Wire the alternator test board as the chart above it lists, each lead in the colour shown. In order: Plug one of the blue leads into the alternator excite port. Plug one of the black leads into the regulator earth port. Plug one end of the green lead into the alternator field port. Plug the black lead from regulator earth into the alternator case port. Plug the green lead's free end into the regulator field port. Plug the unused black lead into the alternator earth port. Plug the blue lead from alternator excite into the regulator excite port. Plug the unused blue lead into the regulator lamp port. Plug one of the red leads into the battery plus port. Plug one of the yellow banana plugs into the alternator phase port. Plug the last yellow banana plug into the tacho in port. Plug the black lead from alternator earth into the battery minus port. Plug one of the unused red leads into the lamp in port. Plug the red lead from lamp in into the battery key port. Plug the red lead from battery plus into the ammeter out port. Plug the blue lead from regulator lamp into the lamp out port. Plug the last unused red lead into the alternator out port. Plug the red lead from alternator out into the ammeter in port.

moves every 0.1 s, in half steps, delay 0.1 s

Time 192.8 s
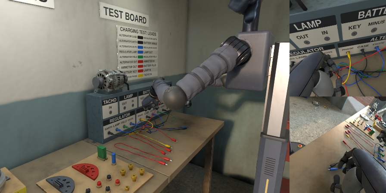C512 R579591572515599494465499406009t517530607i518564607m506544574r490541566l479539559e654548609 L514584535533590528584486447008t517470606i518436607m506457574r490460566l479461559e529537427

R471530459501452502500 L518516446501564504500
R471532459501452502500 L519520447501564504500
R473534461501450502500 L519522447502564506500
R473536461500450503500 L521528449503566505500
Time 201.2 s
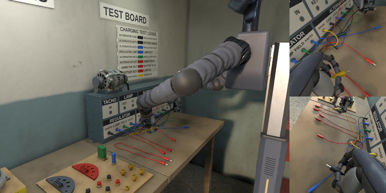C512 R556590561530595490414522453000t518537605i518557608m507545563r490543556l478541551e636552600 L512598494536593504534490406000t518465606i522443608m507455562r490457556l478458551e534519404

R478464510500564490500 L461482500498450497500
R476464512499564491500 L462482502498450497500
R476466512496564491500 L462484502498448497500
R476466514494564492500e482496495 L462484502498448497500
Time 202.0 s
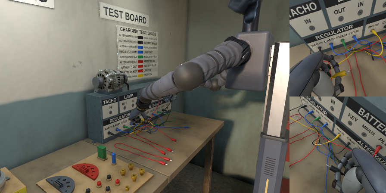C512 R545576565517590459415534540000t518537605i518557608m507545563r490543556l478541551e629552596 L495591496530592527588485455000t518465606i522443608m507455562r490457556l478458551e535516403

R468478517491566494500 L460488506499448496500
R465482517492564496500e473490489 L461490507500448497500
R465486517491564497500e474480501 L460490509500448497500
R465494520492564499500e475472510 L460490509502448496500
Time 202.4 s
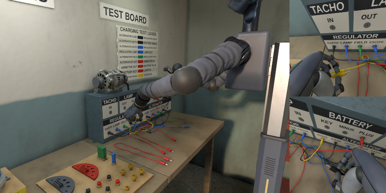C512 R537571568499586450444541572000t518537605i518557608m507545563r490543556l478542551e623550594 L486588497520591536598482490000t518465606i522443608m507455562r490457556l478458551e533521407

R463500521490566500500e476470514 L461490510502448496500
R465506520490566500500e477474509 L462490512502450496500e484526536
R467514518491564501500e479474508 L462492512502450496500e483526541
R468520517491564504500e480482499 L462494512502450496500e484530547
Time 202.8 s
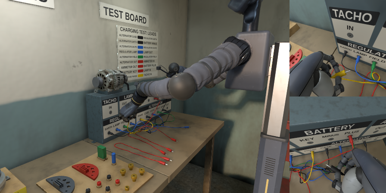C512 R528571572474583450483547587000t518537605i518557608m507545563r490543556l478541551e618544596 L477586500508590543594479527000t518465606i522443608m507455562r490457556l478458551e530527414

R469524519491566504500e480498482 L463496514502450496500e485532552
R474526516491564504500e481512469 L465496517502450499500
R478528513492560506500 L467496518502454499500
R481526511495552506500 L471496518503460498500
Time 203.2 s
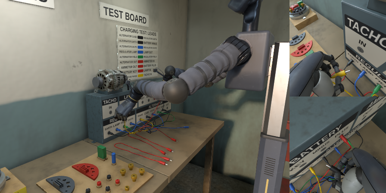C512 R521576576451579463522553582000t518537605i518557608m507545563r490543556l478541551e614545591 L468585503493589545578476559000t518465606i522443608m507455562r490457556l478458551e528533426

R484524509496544505500 L474496516502466499500
R486520508498536504500 L479498512502472499500
R489518505498528504500 L484500511502478499500
R492516506497520502500 L487500509500484500500
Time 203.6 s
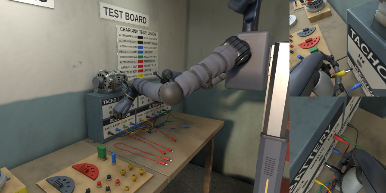C512 R517581579439576478544556570000t518537605i518557608m507545563r490543556l478541551e612548585 L462585506484588544561474575000t518465606i522443608m507455562r490457556l478458551e526536435

R495512503498512501500 L489500508498490501500
R498508504 L493500507
R498504501
R498500501500500500500 L498498501
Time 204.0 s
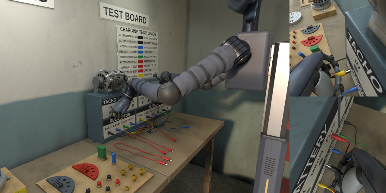C512 R516584580437575482549557566000t518537605i518557608m507545563r490543556l478542551e611548583 L460585508481589542556475579000t518465606i522443608m507455562r490457556l478458551e525537438

hold
hold
hold
R500498503 L500498503
R496496505 L496496505
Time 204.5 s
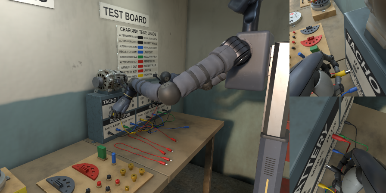C512 R515584580437575482549557566000t518537605i518557608m507545563r490543556l478541551e611548583 L460585508481589542556475579000t518465606i522443608m507455562r490457556l478458551e525537438

R493496507 L495496506
R493498507 L493498505
R493500507 L493500505
R493500505 L493498505
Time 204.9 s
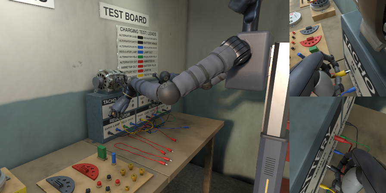C512 R514583582437575482549557566000t518537605i518557608m507545563r490543556l478541551e610547583 L459584509481589542556475579000t518465606i522443608m507455562r490457556l478458551e525537440

R496498505500502500500 L496496505501498502500
R497496507 L495496503504498502500
R499494508501502502500 L495494503505498504500
R500492507502502503500 L497490502503498505500
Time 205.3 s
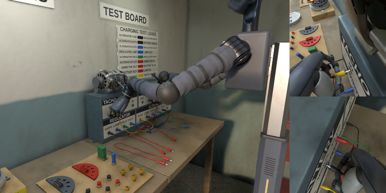C512 R513583583436575482549557565000t518537605i518557608m507545563r490543556l478541551e609546583 L457584510480588544556474579000t518464606i522443608m507455562r490457556l478458551e525537440

R500488510502502503500 L499486506505498507500
R498488511502504503500 L496484508506498508500t503484491i500516490
R492488513505504507500 L494486512508498511500t504481489i501518487
R486490512505504507500i506474479 L489490515509498513500t504479486i503521484
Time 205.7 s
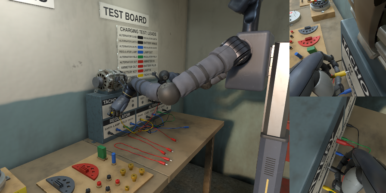C512 R513581584435574484550557565000t517537606i518558608m507545563r490543556l478541551e609546584 L457582510475585546556474579001t518464606i520443609m507455562r490457556l478458551e525537439

R481490515503504505500e491486504 L485492517506498508500t504477484i505523482
R481492515 L481492518t504475482i506524480
R481492518 L483494517t504474481i507525479
R481494515t505523483i507473477 L483496517
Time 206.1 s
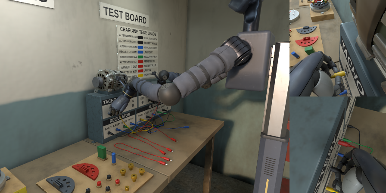C512 R511581585433573487550557565000t516538605i518558609m507545563r490543556l478541551e608544584 L455581512471583548556474579000t518464606i518443609m507455562r490457556l478458551e525538441

hold
L485496517t504475481
R485494513 Lt505474481i507527478
hold
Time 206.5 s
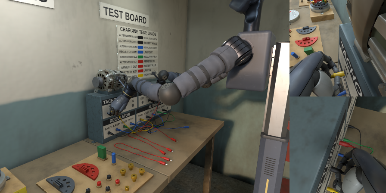C512 R511581586433573487550557565000t516538605i518559609m507545563r490543556l478541551e608544584 L455581512470583548556474579000t516463605i518442609m507455562r490457556l478458551e525538442

L489498515
hold
hold
L492498513
L496500512e496494498
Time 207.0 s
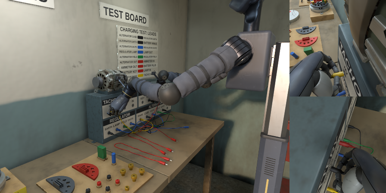C512 R511581586433573487550557565000t516538605i518559609m507545563r490543556l478541551e608544584 L455581512470582548556474579000t515463605i518441609m507455562r490457556l478458551e525538442

R486494512t505524482i506473478
L493496515
L493496517
L492500520
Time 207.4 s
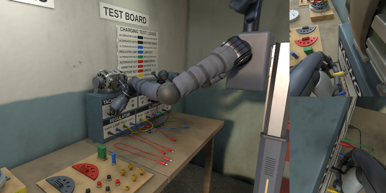C512 R511581586433573487550557565000t516538605i518559609m507545563r490543556l478541551e608544584 L455581512470582548556474579000t515463605i518441609m507455562r490457556l478458551e524537441

L491504518
L487506516
L486506515
L486500512
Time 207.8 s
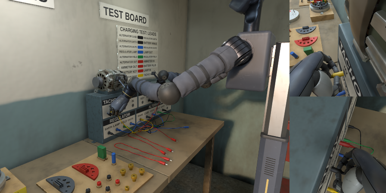C512 R511581586433573487550558565000t516538605i518559609m507545563r490543556l478541551e608544584 L454581513470582548556474579000t515462605i518441609m507455562r490457556l478458551e525537442

L491498511
L492498513
hold
hold
R495494506t503516489i504480487 L499498508t504482489i504520487
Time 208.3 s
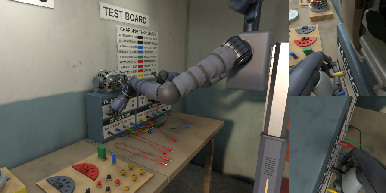C512 R511581586433573487550557565000t516538605i518559609m507545563r490543556l478541551e608544584 L454581513470582548556474579000t515462605i518441609m507455562r490457556l478458551e524537442

R501494502t501504498i501494498 L503498505t501496498i501506498
R503494498t500499500i500501500 L505500504t500501500i500499500
R503494498t500498500i500502500 L507498503t500502500i500498500
R503494498t500496500i500503499 L506496501t500504500i500497499
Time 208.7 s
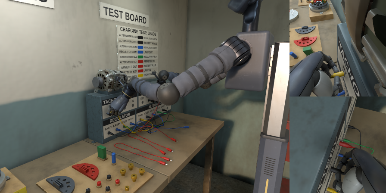C512 R511580586432572487550558565001t516537606i518561610m507545563r490543556l478541551e609545584 L454581513470582548556474579001t515464606i518440609m507455562r490457556l478458551e525537441

R506492498t500495500i500504499m500500501r500500501l500500501 L506494498t500505500i499496499m500500501r500501501l500500501
R509488499t501495500i500503498m500499505r500500503l500499504 L509490491t501507500i499494498m500501505r500502504l500502504
R513482498500498500500t501497501m500498507r500499503l501497504 L513486484t501506501m500502507l500501503
R520474493502492499500i500500499m500499507r500498506l500499504 L518484477500506500500t502504501i500498500m500502508r500501506l501502505
